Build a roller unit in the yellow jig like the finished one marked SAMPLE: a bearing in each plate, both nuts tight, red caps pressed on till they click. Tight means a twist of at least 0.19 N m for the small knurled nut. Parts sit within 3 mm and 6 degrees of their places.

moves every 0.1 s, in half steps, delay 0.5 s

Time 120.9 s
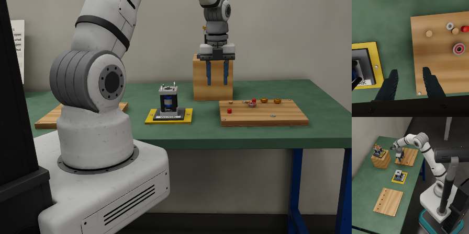C519 R535569536499600500600501491042e492457472

R522510501
hold
R500500500
hold
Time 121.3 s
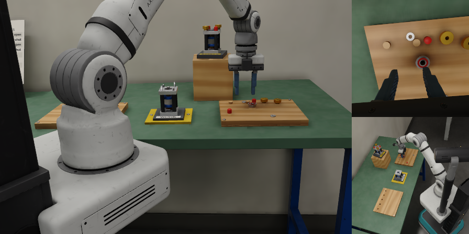C519 R556578536499600500600501491042e505469477

hold
hold
R500512500
R500526500
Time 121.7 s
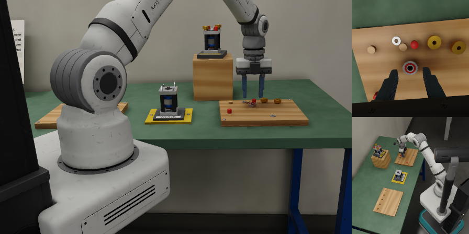C519 R558579537500600501600500491042e507471477

R500532500
R500526500
R500514500
hold
hold
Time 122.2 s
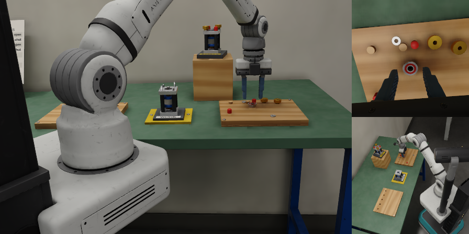C519 R559582537500600501600500491042e507472478

R500498500500500500460
R500498500500500500460
R500500500500500500460
R497500499500500500464
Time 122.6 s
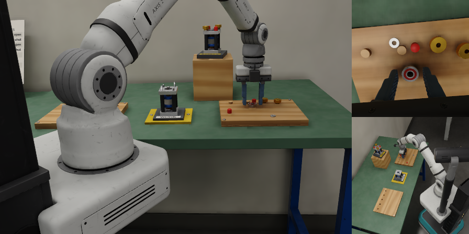C519 R559586537500600500600500491042e508474479

hold
R500500500
hold
hold
hold
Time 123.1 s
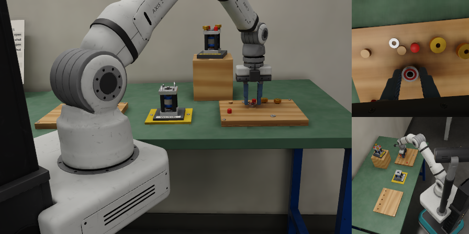C519 R559586537500600501600500491029e508474479

R493490500
R483476498
R462460499
R441450497
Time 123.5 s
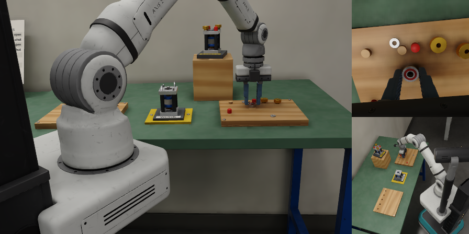C519 R559586537500600500600500491029e508474479

R419444496
R402440494
R395440494
R392444493
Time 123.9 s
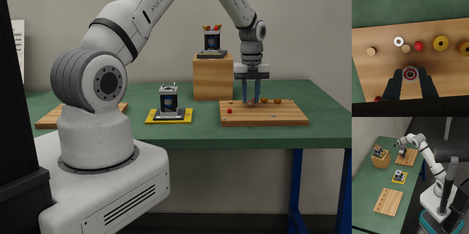C519 R556582537500600501600500491029e507472478

R390448494
R389450495
R389452495
R388456493
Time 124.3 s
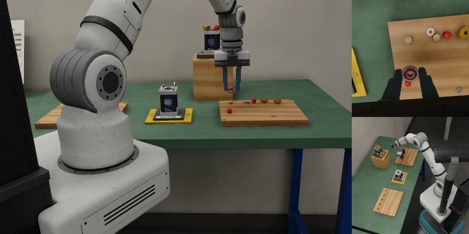C519 R535569536501600501600500491029e492457472

R389464495
R396472495
R422488497
R452504497
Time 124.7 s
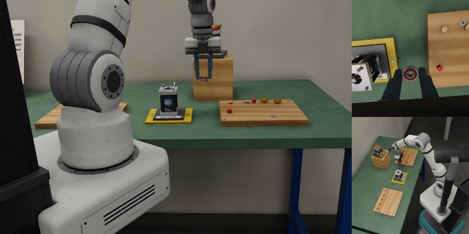C519 R515560535500600501600500491029e481449467

R479508500
hold
hold
hold
